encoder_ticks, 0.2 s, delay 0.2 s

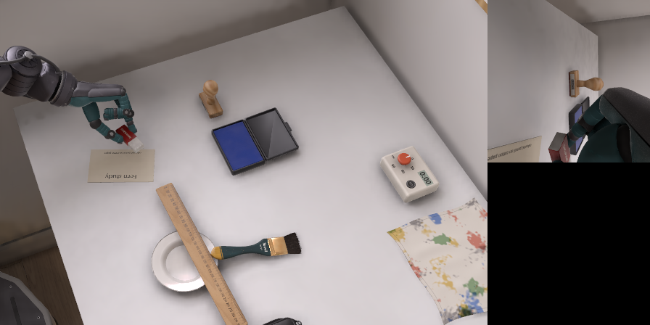R joints -25 61 14 -67 -41 36, 585 106 63, 22 -64 -73, 94 34 -1, 1, tips 16 33 122, 16 65 122, 7 33 70, -8 29 64, -17 31 57. Torso joints 701. Camera 461 -632 1103, 25 48 -84, 91 -41 4
1759,2742,14,1286,1585,2462,1,16,33,122,16,65,122,7,33,70,-8,29,64,-17,31,57,701

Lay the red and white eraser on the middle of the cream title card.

1731,2728,10,1270,1545,2500,0,17,44,118,18,53,119,7,32,70,-9,29,62,-16,30,58,701
